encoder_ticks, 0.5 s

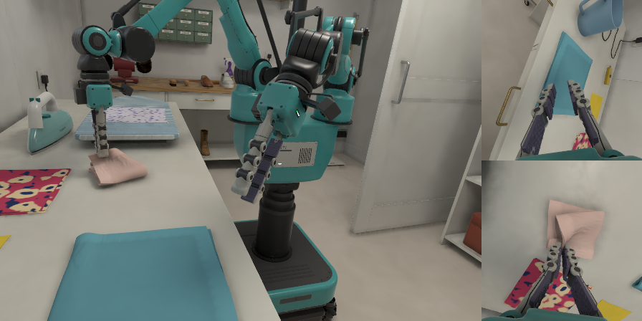R joints 61 36 130 3 89 8, 322 -665 865, 6 2 -100, 93 36 6, 3. L joints -38 67 98 10 51 74, 729 -410 939, 41 -49 -77, 50 -58 64, 26. Torso joints 99. Camera 1128 -553 1136, -89 29 -35, 28 96 8
2738,2460,3523,2086,3062,2143,3,1618,2808,3167,2164,2626,2895,26,99

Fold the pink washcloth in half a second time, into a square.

2744,2454,3512,2097,3059,2136,5,1618,2809,3166,2164,2626,2895,26,99
